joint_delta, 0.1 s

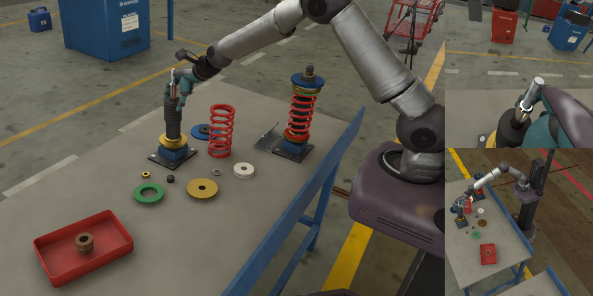R joints -6 50 -13 77 36 13 5, 754 7 946, 18 33 -93, 88 -47 0, 65, tips 15 7 125, 24 87 126, 6 87 126, -10 41 65, -22 39 59. Torso joints 695. Base. Camera 65 869 1502, 42 -72 -55, -84 -54 7

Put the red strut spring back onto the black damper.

R501499501502500499499509t500492500i500507500m500508500r500499500l501500500 B500500500
